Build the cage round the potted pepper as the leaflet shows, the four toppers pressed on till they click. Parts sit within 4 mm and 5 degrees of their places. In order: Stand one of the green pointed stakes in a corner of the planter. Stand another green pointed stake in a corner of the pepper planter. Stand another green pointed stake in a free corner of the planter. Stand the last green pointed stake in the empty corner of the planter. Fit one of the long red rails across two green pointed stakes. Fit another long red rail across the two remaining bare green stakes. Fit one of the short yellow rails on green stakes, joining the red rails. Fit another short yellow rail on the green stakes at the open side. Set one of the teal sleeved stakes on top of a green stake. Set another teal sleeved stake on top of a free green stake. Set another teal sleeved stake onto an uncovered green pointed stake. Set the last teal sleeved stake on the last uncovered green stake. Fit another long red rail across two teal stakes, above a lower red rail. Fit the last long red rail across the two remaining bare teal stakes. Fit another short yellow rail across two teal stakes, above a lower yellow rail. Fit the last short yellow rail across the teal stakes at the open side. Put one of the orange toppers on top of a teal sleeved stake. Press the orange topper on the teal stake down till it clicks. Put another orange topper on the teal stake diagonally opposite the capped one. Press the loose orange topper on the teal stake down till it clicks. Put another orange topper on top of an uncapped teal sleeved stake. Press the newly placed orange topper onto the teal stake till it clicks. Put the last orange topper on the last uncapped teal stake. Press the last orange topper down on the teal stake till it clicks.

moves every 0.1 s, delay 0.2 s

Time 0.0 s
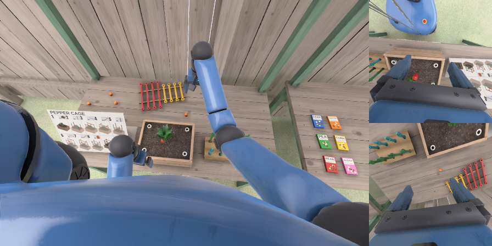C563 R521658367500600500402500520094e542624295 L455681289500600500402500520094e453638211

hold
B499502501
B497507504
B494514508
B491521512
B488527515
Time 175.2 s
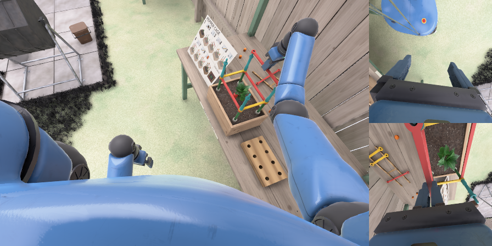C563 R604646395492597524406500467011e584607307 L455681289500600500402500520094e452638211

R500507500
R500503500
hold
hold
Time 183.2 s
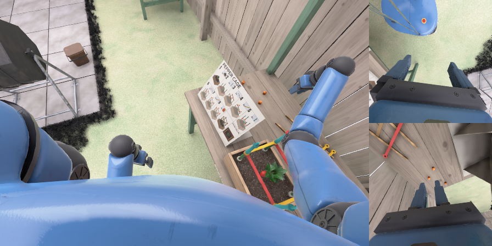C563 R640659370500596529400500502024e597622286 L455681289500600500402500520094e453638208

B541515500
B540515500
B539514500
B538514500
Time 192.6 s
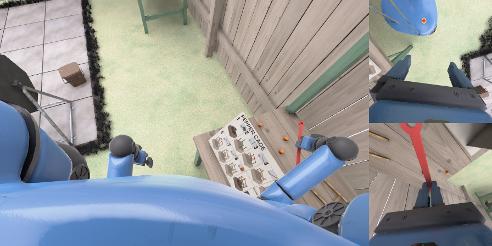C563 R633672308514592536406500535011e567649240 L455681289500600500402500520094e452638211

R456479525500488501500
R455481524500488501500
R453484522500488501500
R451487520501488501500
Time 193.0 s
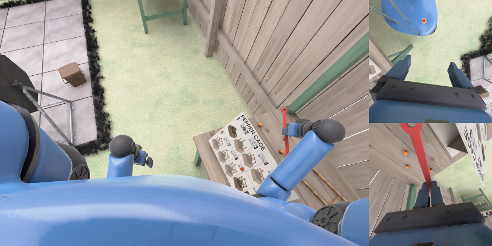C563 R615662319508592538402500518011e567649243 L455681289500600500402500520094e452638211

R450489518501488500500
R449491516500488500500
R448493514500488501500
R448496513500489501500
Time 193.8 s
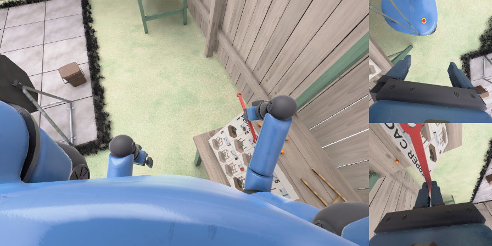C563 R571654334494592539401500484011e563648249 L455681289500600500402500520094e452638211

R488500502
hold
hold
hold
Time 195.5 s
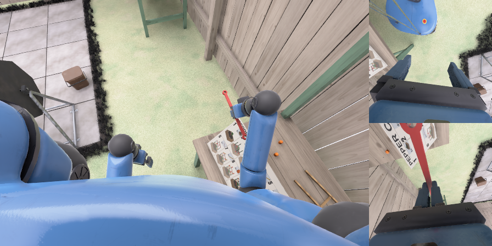C563 R560653336490592538403500475011e561648251 L455679289500600500402500520094e452638211

hold
hold
hold
hold
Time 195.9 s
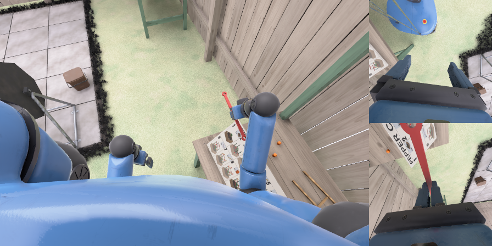C563 R560655336491592538403500475011e561648250 L455681289500600500402500520094e452638211

B498499500
B495497499
B491495499
B487492499
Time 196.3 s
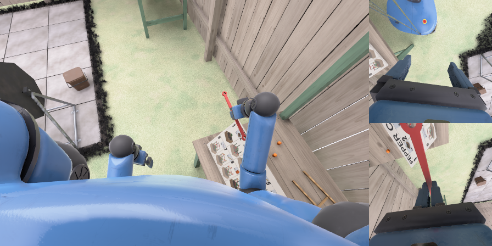C563 R560655336491592538403500475011e561648250 L455681289500600500402500520094e453638210

B483489498
B479487497
B476485497
B472483497
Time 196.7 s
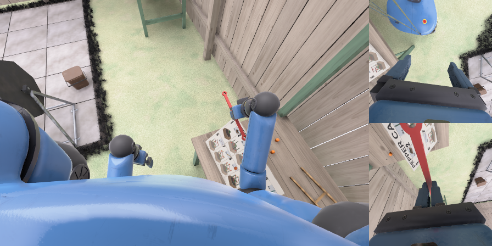C563 R560655336491592538403500475011e561648249 L455681289500600500402500520094e453638210

B469481497
B466480496
B463478495
B460476495
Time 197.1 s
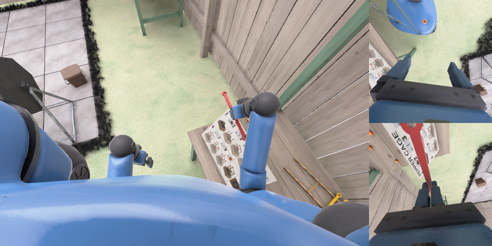C563 R560655336491592538403500475011e561648250 L455681289500600500402500520094e453638210

B458474495
R501499499 B456473495
B454472495
B452471495
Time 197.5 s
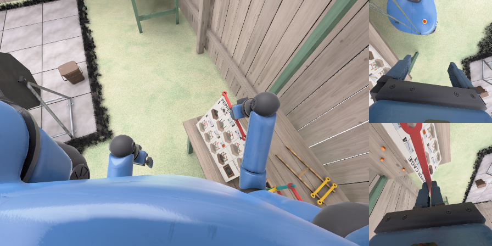C563 R560655336491592538403500475011e561648250 L455681289500600500402500520094e453638211

B451471494
B450470494
B450470494
B450469494
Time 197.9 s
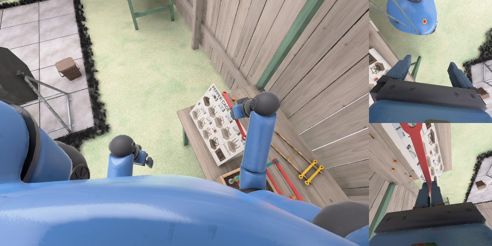C563 R560655336490592538403500475011e561648250 L455681289500600500402500520094e452638210

B450469494
B450469494
B450470494
B451471494
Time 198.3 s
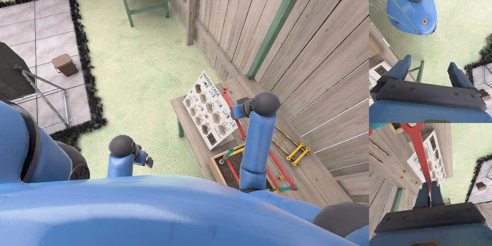C563 R560654336491592538403500475011e561648250 L455681289500600500402500520094e452638211

B452472495
B454472495
B457473495
B459475495
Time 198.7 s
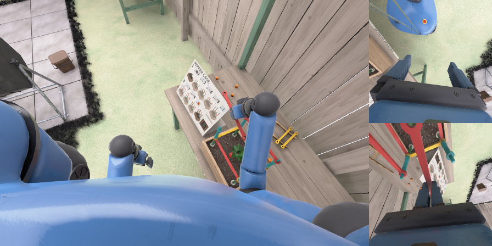C563 R560654336490592538403500475011e561648250 L455681289500600500402500520094e452638211

B461477495
B463478495
B467479496
B470481497
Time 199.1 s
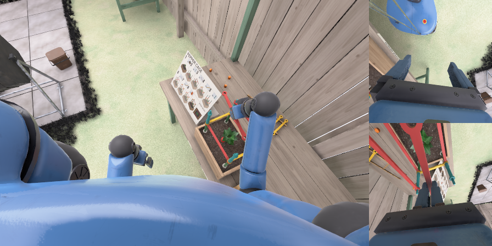C563 R559654336490592538403500475011e560648250 L455681289500600500402500520094e452638211

B473484497
B476486497
B480488498
B484490498
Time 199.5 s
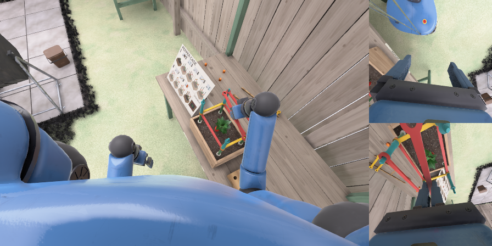C563 R560654336490592538403500475011e560648251 L455681290500600500402500520094e452638211

B488493498
B492495499
B496497500
hold
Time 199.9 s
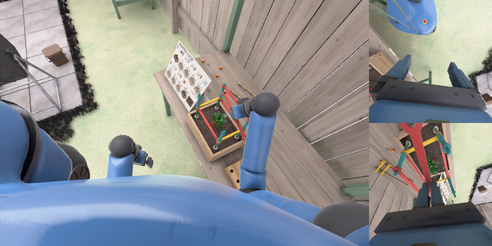C563 R560654336490592538403500475011e561648251 L455681290500600500402500520094e452638211

hold
hold
hold
hold
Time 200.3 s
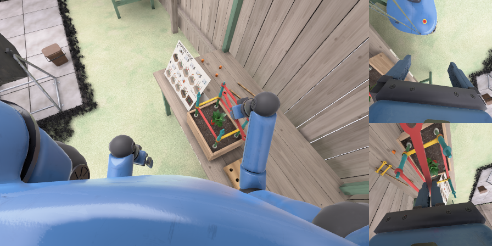C563 R560654336490592538403500475011e561648250 L455681289500600500402500520094e452638211

hold
R491498504500498500500
R480498510500495500500
R471497515500493500500
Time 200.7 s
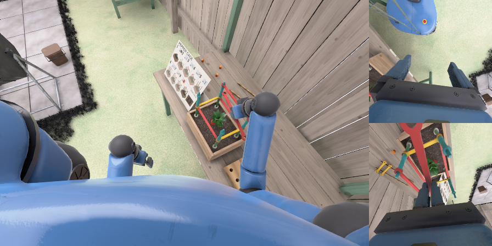C563 R560654336491592538403500475011e561648250 L455681289500600500402500520094e452638211

R464496518500491500500
R464497518500491500500
R468501516500492501500
R477509511501494501500
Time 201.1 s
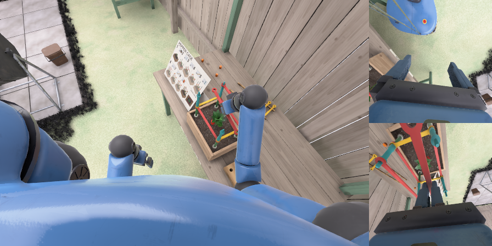C563 R548653342487592536406500466011e558647257 L455681289500600500402500520094e452638211

R485517506501496500500
R493519503
R498516501
R501509499
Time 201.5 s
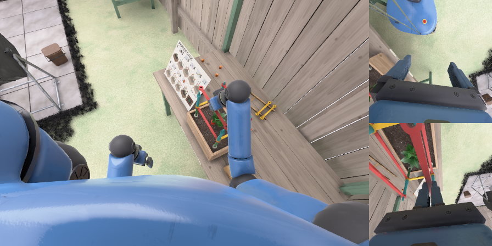C563 R537657348484592535410500457011e556646260 L455681289500600500402500520094e453638211

R501503499
R500500500
hold
hold
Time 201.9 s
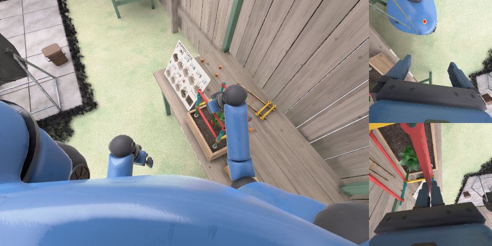C563 R537662348483592536410501457011e556646258 L455681289500600500402500520094e452638211

R500502500
R499504501500500501500
R499508501
R500512500
R500514499
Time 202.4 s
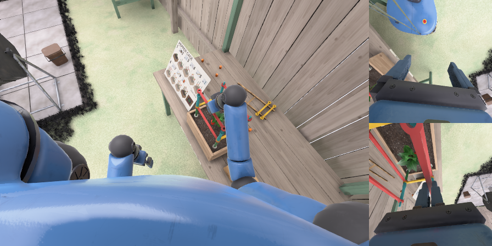C563 R536663348483592536410500457011e556647258 L455681289500600500402500520094e452638211

R500514499
R500510500
R500507500
R500504500
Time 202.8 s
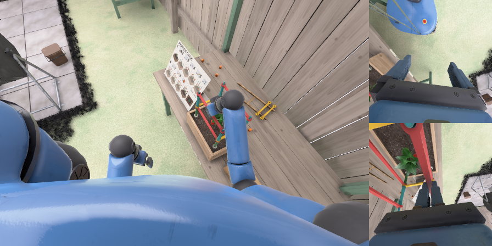C563 R536669348483592536410500457011e557647255 L455681289500600500402500520094e452638211

hold
hold
R500500500500500500510
hold
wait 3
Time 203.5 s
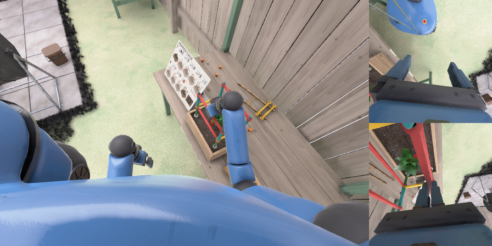C563 R536671348483592536410500457011e557647254 L455681289500600500402500520094e452638211

R500500500
hold
hold
R500488500
R501475500
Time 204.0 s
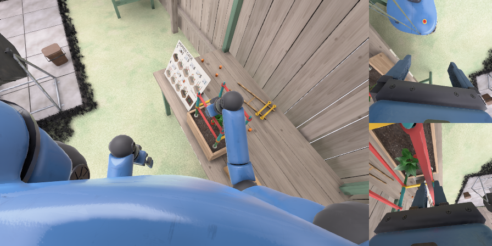C563 R536671348483592535410500457021e557647254 L455681289500600500402500520094e452638211

R506466501500502500500
R512463504500504500500
R524469507501507501500
R535480510502510501500
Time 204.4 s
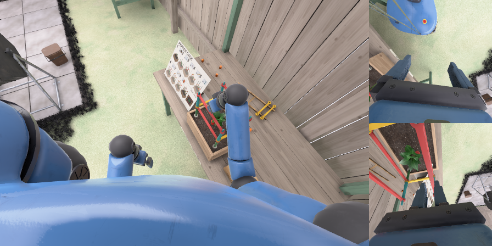C563 R538659349484592536409500459021e556646258 L455681289500600500402500520094e453638211

R544490513502513501500
R549497514503514500503
R551500514503515500500
R551500514503515500500
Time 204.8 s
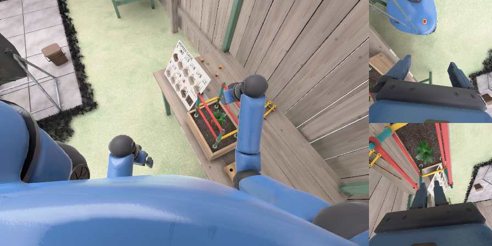C563 R555652353488590541403499474021e560645264 L455681289500600500402500520094e453638211

R550500514503515500500
R550500514503515500500
R551500514503515499500
R551500513503515499500
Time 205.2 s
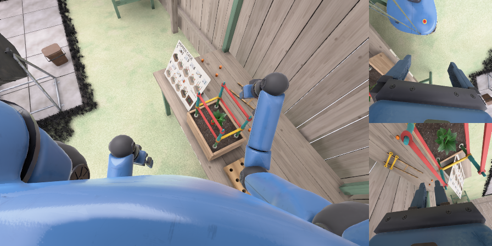C563 R577652359498589546400499497024e565644266 L455681289500600500402500520094e453638211

R551500513503515499500
R551500514503515499500
R551500514503515499500
R550500513503515499503
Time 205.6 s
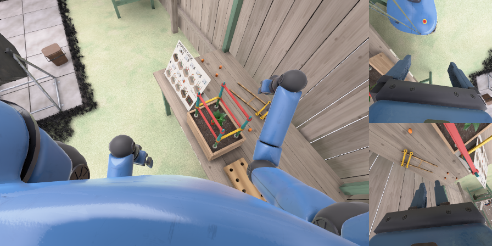C563 R600652365510586549402500520024e571641270 L455681289500600500402500520094e452638211

R548500512503515498500
R544500511503513498500
R534499508502510499500
R522499506501507499500
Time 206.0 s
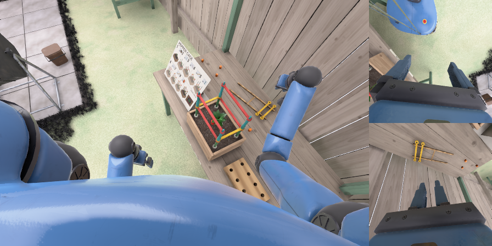C563 R622652371522584549409500541026e578637276 L455681289500600500402500520094e452638211

R510499503501504499500
hold
hold
R499500500
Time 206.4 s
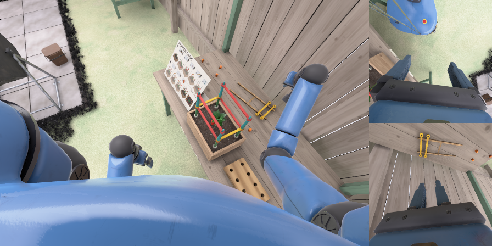C563 R631652373527583549413500549027e582635279 L455681289500600500402500520094e452638211

hold
R500501500 L500501500
R500503500e500503500 L500503500e500503500
R500506500e500507500 L500506500e500507500
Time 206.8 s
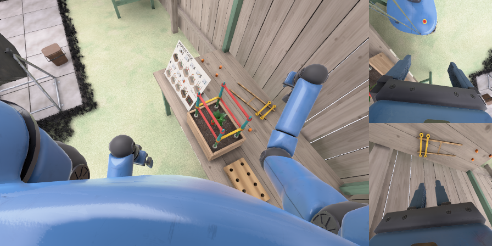C563 R631652373528583549413500549027e582635279 L455681289500600500402500520094e452638211

R500510500e500510500 L500509500e500511500
R500513500e500514500 L500513500e500514500
R500516500e500517500 L500516500e500517500
R500519500e500519500 L500519500e500519500
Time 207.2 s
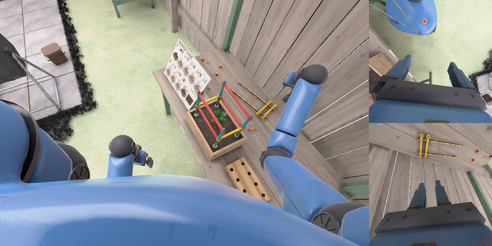C563 R631652373528583549413500549027e582634279 L455681289500600500402500520094e452637211

R500521500e500520499 L500521500e500519499
R500524499e499521498 L500524500e500519499
R500523499e500521499 L500523499e500519499
R500521500e500521500 L500521499e500520499
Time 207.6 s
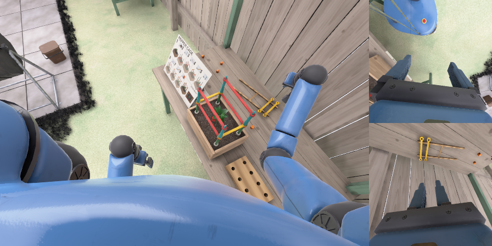C563 R631653373527583549413500549027e582634278 L455682289500600500402500520094e452637211

R500519500e500520501 L500520500e500521500
R500520500e500520500 L500521500e500520500
R500519500e500520500 L500519500e500520500
R499519500e500520500 L500519500e500520500
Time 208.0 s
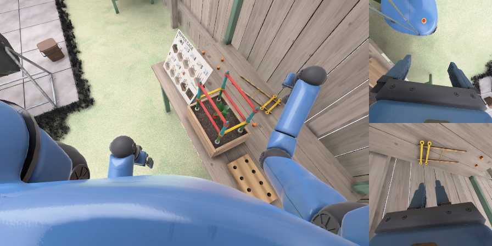C563 R631654373527583549413500549027e582634278 L455683289500600500402500520094e452636210

R500519500e500520500 L500520500e500520500
R500520500e500520500 L500519500e500520500
R500519500e500520500 L500518500e500520500
R500519500e500520500 L500520500e500520500
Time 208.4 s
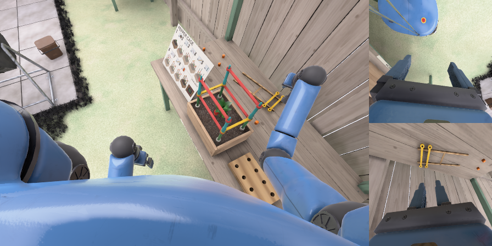C563 R631654373528583549413500549027e581634278 L455683289500600500402500520094e452636210

R500519500e500520500 L500520500e500520500
R500519500e500520500 L500519500e500520500
R500520500e500520500 L500520500e500520500
R500520500e500520500 L500520500e500520500
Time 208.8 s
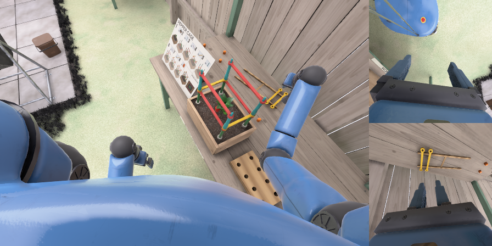C563 R631654373528583549413500549027e581634278 L455683289500600500402500520094e452637210

R500520500e500520500 L500519500e500520500
R500519500e500520500 L500519500e500520500
R500519500e500520500 L500519500e500520500
R500520500e500520500 L500520500e500520500
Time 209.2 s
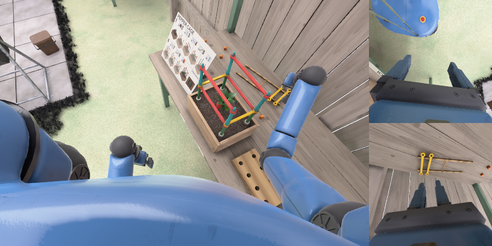C563 R631654373528583549413500549027e581634278 L455683289500600500402500520094e452637210

R500520500e500520500 L500520500e500520500
R500519499e500520500 L500519499e500520500
R500519499e500520500 L500520499e500520500
R500519500e500520500 L500519500e500520500
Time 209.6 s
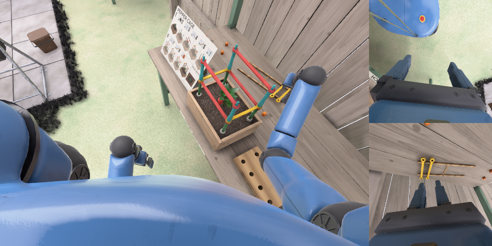C563 R631654373528583549413500549027e582634278 L455683289500600500402500520094e452637211

R499520500e500520500 L500520500e500520500
R499520500e500520500 L500520500e500520500
R500520500e500520500 L500520500e500520500
R500519500e500520500 L500519500e500520500
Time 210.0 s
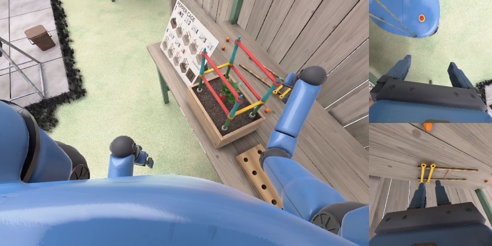C563 R630654373527583549413500549027e581634278 L455683289500600500402500520094e452636210

R500519500e500520500 L500519500e501520500
R500519500e500520500 L500520500e501520500
R500520500e500520500 L500520500e500520500
R500520500e500520500 L500520500e500520500
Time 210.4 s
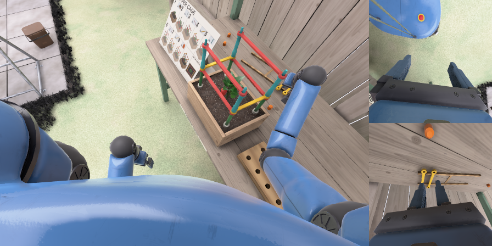C563 R630654373528583549413500549027e581634278 L455683289500600500402500520094e452636210

R500520500e500520500 L500519500e500520500
R500519500e500520500 L500519500e500520500
R500518500e500520500 L500519500e500520500
R500517500e501519501 L500517500e500520500
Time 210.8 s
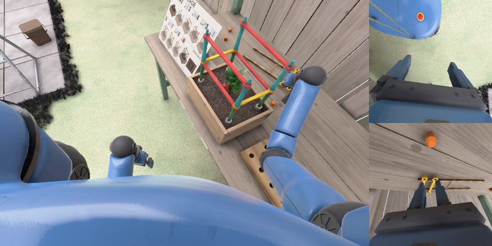C563 R630654373528583549413500549027e581634278 L455683289500600500402500520094e452636210

R500514500e501519501 L500514500e501520501
R500511500e501515501 L500511500e501516501
R500508499e500509500 L500508500e500510500
R500504500e500504500 L500504500e500504500
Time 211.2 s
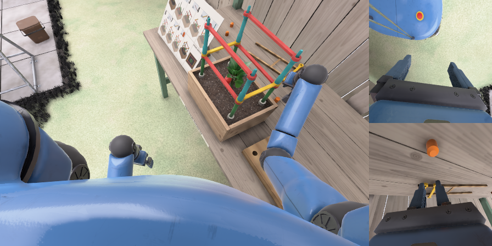C563 R631652373528583549413500549027e582634278 L455681289500600500402500520094e452637211

hold
hold
R508497506500503500500
R517493513501506499500
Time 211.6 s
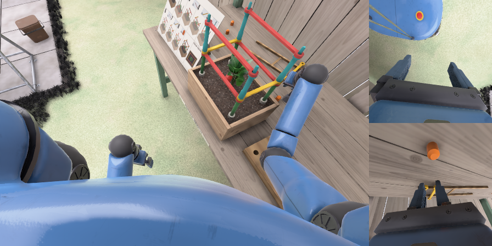C563 R631652373528583549413500549027e582635279 L455681289500600500402500520094e452638211

R525489521502509499500
R530487525502511499500
R533485527502512498500
R534485527502513498500
